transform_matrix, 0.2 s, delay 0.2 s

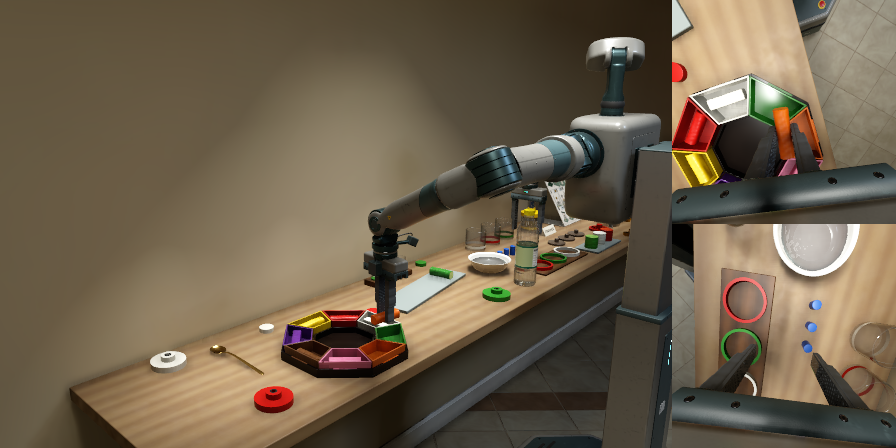R 464 -338 123, 0 0 -100, 100 0 0, 95. L 333 676 112, -1 -1 -100, -98 17 1, 24. Base. Camera -639 1829 764, 68 -68 -26, -71 -71 -1
right matrix: 0.003 1.000 -0.005 0.464 1.000 -0.003 -0.001 -0.338 -0.001 -0.005 -1.000 0.123; gripper: 0.095
left matrix: -0.173 -0.985 -0.009 0.333 -0.985 0.173 -0.006 0.676 0.007 0.008 -1.000 0.112; gripper: 0.024
base: 0.000 0.000 0.000

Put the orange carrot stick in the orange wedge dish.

right matrix: 0.003 1.000 -0.005 0.464 1.000 -0.003 -0.002 -0.338 -0.002 -0.005 -1.000 0.123
left matrix: -0.005 -1.000 -0.011 0.306 -1.000 0.005 0.000 0.728 0.000 0.011 -1.000 0.077; gripper: 0.020
